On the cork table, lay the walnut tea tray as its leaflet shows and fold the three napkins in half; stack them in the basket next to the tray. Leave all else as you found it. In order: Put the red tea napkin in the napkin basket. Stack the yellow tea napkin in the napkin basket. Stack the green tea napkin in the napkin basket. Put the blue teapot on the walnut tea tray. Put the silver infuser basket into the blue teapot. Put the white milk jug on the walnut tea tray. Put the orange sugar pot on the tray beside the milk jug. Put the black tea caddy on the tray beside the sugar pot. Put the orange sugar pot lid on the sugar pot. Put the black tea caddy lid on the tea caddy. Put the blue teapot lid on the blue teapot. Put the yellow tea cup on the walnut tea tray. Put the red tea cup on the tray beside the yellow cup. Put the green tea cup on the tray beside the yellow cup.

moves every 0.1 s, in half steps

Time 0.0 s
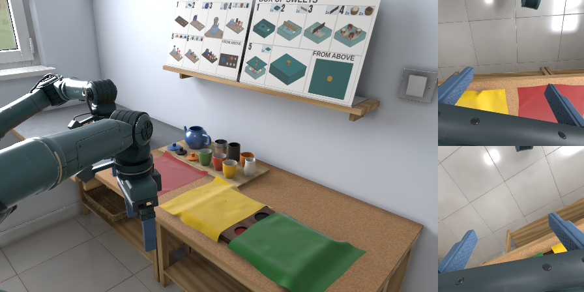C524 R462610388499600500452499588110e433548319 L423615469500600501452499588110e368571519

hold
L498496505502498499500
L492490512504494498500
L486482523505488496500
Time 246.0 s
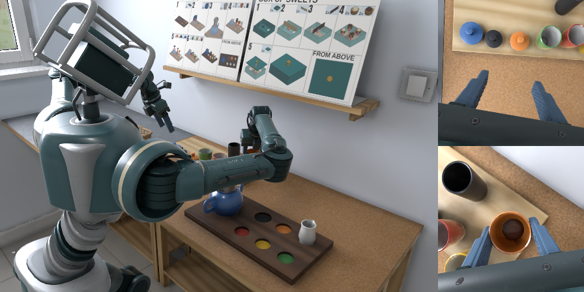C524 R533642546496590543600500508055e536599448 L450619558530593522560500420068e359570558

R525486448
R523486448
R523490447
R522492445499496498500
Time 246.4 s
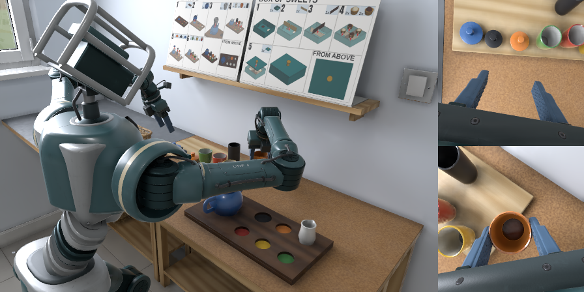C524 R538640536496590543600500508055e541599437 L450619559530593522560499420068e359570558

R519496444
R517498445498496501500
R517498445
R519498444500496500500
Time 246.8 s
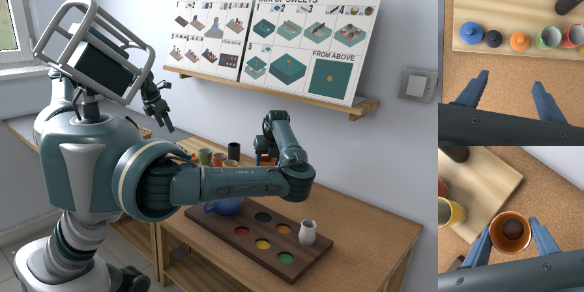C524 R543639522495590542599500511055e544599425 L450619559530593522560499420068e359570558

R519498444500496500500
R517496445500496500500
R517496445500496500500
R519498444500496500500
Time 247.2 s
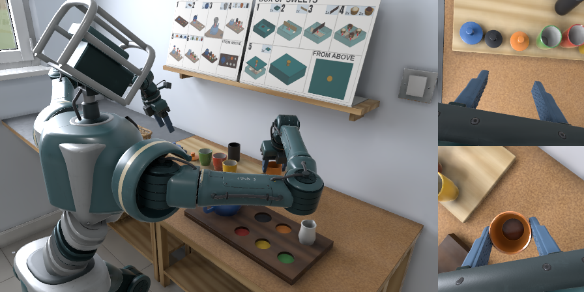C524 R547638509494590543599500514055e546599413 L450619558530593522560499420068e359570558

R519500444498496501500
R517498445498496501500
R517496445500496500500
R519498444
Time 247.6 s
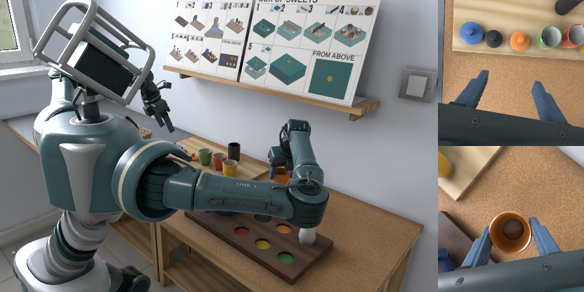C524 R552638497493590542599500517055e545599401 L450619558530593522560500420068e359570558

R519498444500496500500
R517498445
R513498444500496500500
R508500444
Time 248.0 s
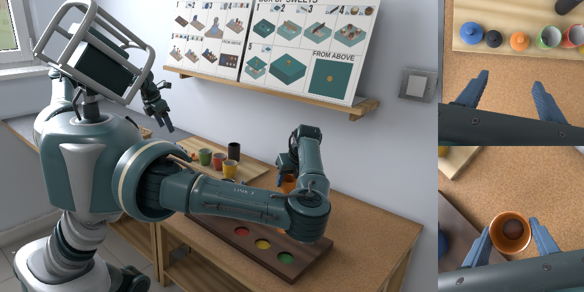C524 R555637484492590542598500520055e543599390 L450619558530593522560500420068e359570558

R500504444
R491506443
R485506445
R482506444
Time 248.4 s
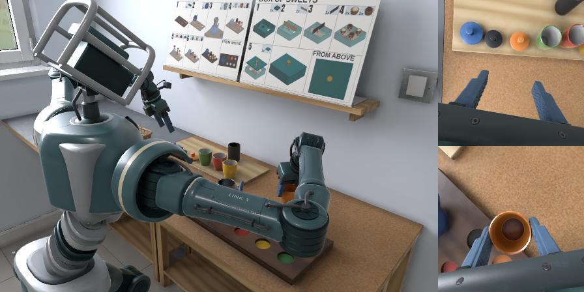C524 R554638473492590542598500520055e539598378 L450619558530593522560500420068e359570558

R482508444
R484508444
R485510445
R484512448
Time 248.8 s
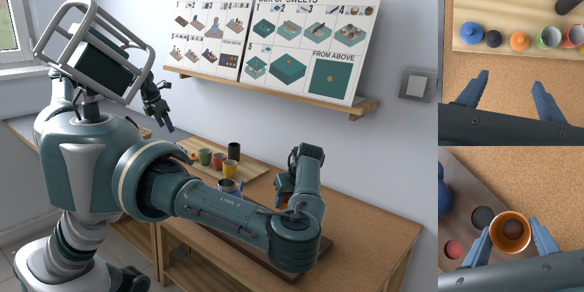C524 R550641459492590543598500520055e532595366 L450619558530593522560500420068e359570558

R485520461
R488526472498498501500
R493524483
R497520488
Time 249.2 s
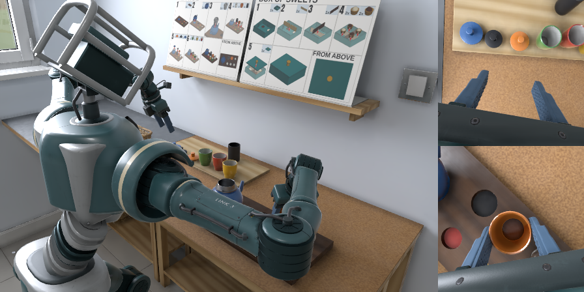C524 R548646454491590542598500521055e527593360 L450619558530593522560500420068e359570558

R498510494
R499502498
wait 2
R500500500
R497502499500502500500
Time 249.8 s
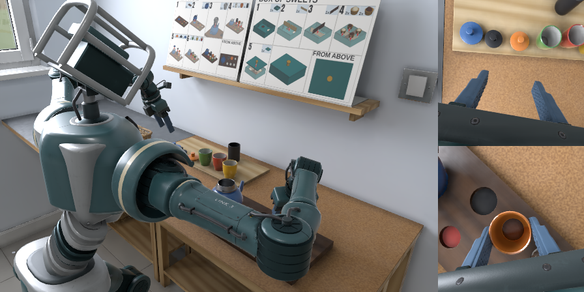C524 R547647453491590542598500520055e527593359 L450619558530593522560500420068e359570558

hold
R497502499
R497504499
R499506498
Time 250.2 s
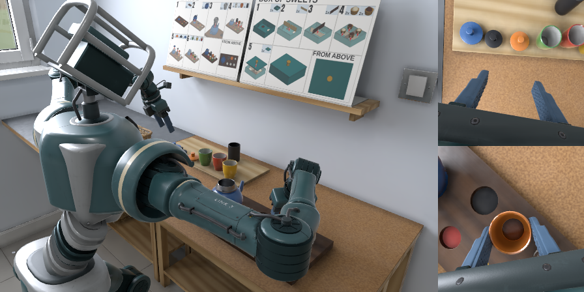C524 R547647453491590542598500520055e526593359 L450619558530593522560500420068e359570558

R500506500
R500506500
R500506500
R500506500
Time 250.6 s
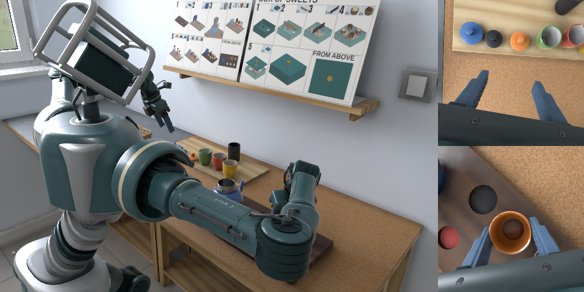C524 R547649453491590542598500520055e526593359 L450619558530593522560500420068e359570558

R500508500
R500508500
R500506500
R500508500
R500500500
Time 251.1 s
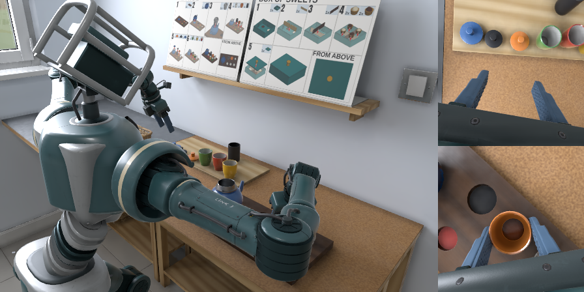C524 R547650453491590542598500520055e526593359 L450619558530593522560500420068e359570558

hold
hold
hold
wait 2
R500500500500500500510
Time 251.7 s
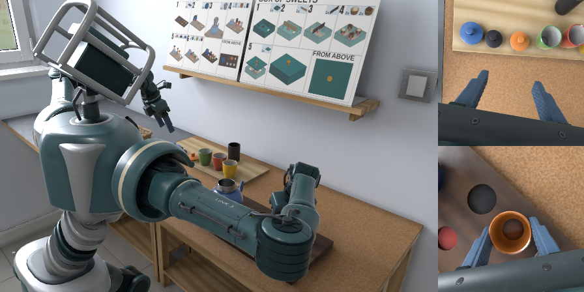C524 R547650453491590542598500520055e526593359 L450619558530593522560500420068e359570558

R500500500500500500506
R500500500500500500509
hold
hold
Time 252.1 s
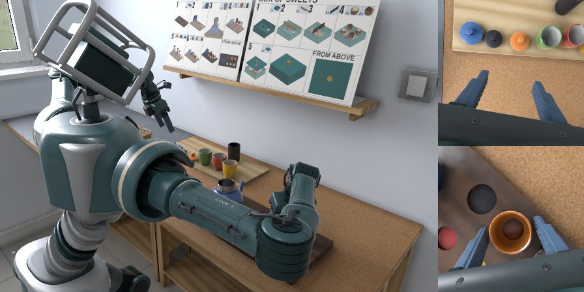C524 R547650453491590542598500520069e526593359 L450619558530593522560500420068e359570558

hold
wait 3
R500496500
R501490497
R500480496
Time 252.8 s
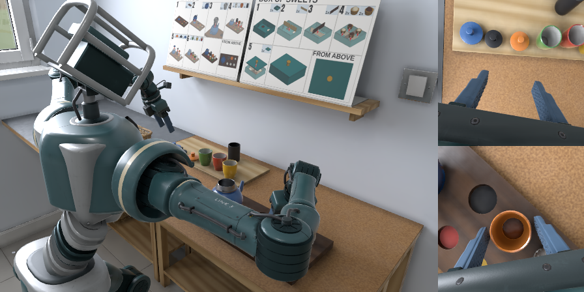C524 R547649453491590542598500520069e526593359 L450619558530593522560500420068e359570558

R502472495
R501466493
R500464491
R500464491
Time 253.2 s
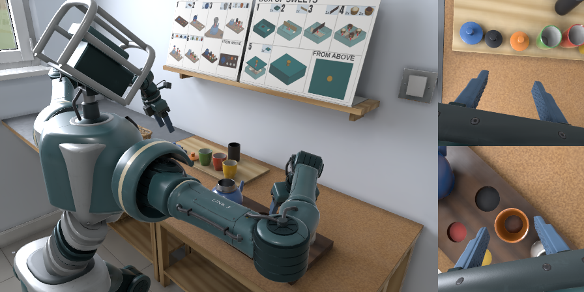C524 R547641451492590542598500520069e525592357 L450619558530593522560500420068e359570558

R501468493
R502476495
R501484497
R499490498
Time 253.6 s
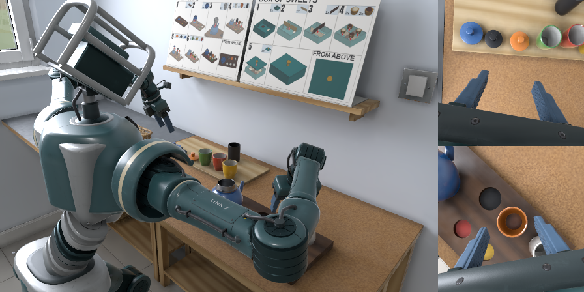C524 R547636450491590542598500520069e524592357 L450619558530593522560500420068e359570558

hold
R500500500
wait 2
R501498508
R502494521
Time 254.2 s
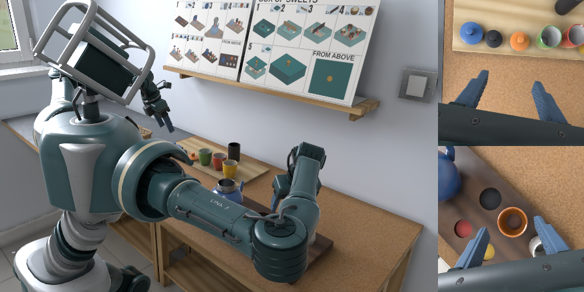C524 R547636451491590542598500520069e525592357 L450619558530593522560500420068e359570558

R502488534
R501486548
R503482557
R504480566
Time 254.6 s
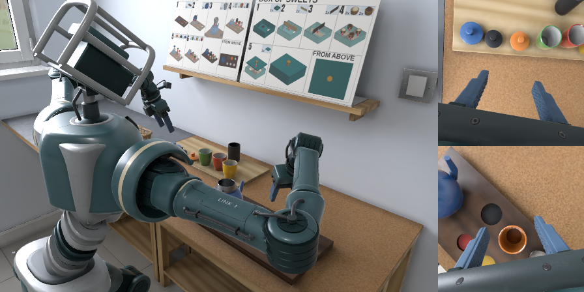C524 R548633459491590542598500520069e532595366 L450619558530593522560500420068e359570558

R504478570
R502478571
R502480571
R500482570500502500500
